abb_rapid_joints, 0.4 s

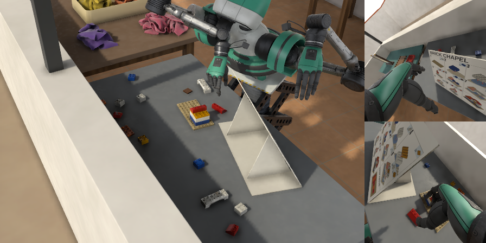R joints 141 27 -95 139 -98 71 -75, 339 54 127, -10 13 -99, 96 28 -6, 38, tips 15 10 124, 15 83 125, 6 44 74, -10 41 66, -21 39 60. L joints 53 93 20 116 88 -114 43, 390 423 337, 0 0 -100, -91 -42 0, 96, tips 15 12 123, 21 -106 124, 4 -106 125, -13 -107 122, -28 -104 102. Torso joints 110. Base. Camera 1584 971 1189, -57 -53 -63, -68 73 0
T_ROB_R: MoveAbsJ [141.3,27.3,-95.5,139.2,-98.4,71.1,-75.4], vmax, fine, tool0;
T_ROB_R: g_MoveTo 38.0;
T_ROB_R: Set_thumb [14.9,10.3,124.0];
T_ROB_R: Set_index [15.1,83.1,125.3];
T_ROB_R: Set_middle [6.3,43.6,74.2];
T_ROB_R: Set_ring [-9.7,40.7,66.0];
T_ROB_R: Set_little [-21.4,39.1,60.0];
T_ROB_L: MoveAbsJ [52.9,92.8,20.5,115.6,87.6,-113.6,43.2], vmax, fine, tool0;
T_ROB_L: g_MoveTo 96.0;
T_ROB_L: Set_thumb [15.1,12.0,123.1];
T_ROB_L: Set_index [21.1,-105.7,124.2];
T_ROB_L: Set_middle [4.0,-106.2,125.3];
T_ROB_L: Set_ring [-12.5,-106.9,121.5];
T_ROB_L: Set_little [-28.1,-104.4,102.2];
Set_torso [110.0];
Set_base [0.0,0.0,0.0];

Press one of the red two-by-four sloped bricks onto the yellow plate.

T_ROB_R: MoveAbsJ [135.8,22.0,-90.6,137.3,-95.7,58.3,-97.2], vmax, fine, tool0;
T_ROB_R: g_MoveTo 37.9;
T_ROB_R: Set_thumb [15.0,10.6,124.0];
T_ROB_R: Set_index [15.0,83.2,125.3];
T_ROB_R: Set_middle [6.3,43.9,74.6];
T_ROB_R: Set_ring [-9.8,40.4,65.2];
T_ROB_R: Set_little [-21.2,39.0,60.2];
T_ROB_L: MoveAbsJ [52.9,92.8,20.5,115.6,87.7,-113.6,43.2], vmax, fine, tool0;
Set_base [0.0,-0.1,0.0];
